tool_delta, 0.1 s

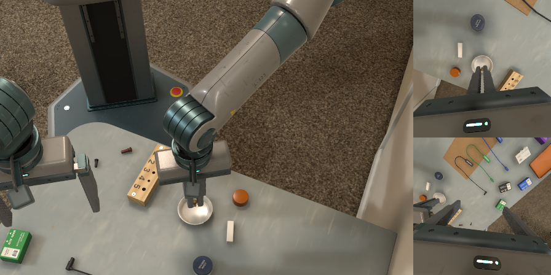R -252 734 363, 0 100 0, -98 0 -18, 128. L -26 904 469, 0 100 0, -98 0 -18, 8. Camera 956, 0 82 57, 100 0 0

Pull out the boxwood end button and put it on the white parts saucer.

R500500500 L501500500500501500492
